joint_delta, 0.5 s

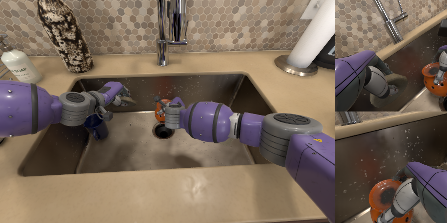R joints 90 16 -94 74 8 -59 146, 659 6 104, 45 48 -75, 73 -68 0, 71, tips 16 1 126, 20 82 125, 5 91 126, -12 94 122. L joints 121 54 -124 107 -9 -31 114, 600 164 206, 39 -22 -89, -87 22 -44, 6, tips 16 -36 125, 22 -58 126, 4 -57 126, -13 -51 122. Torso joints 395. Base. Head 0 48. Camera 177 0 612, 67 0 -74, 0 -100 0

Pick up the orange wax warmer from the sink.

R535514446500537704391485t500523501i500487499m500492500r500494500 L499500500500499500501494t500496499i500503499m500502500r500501500 B500500500 E500500
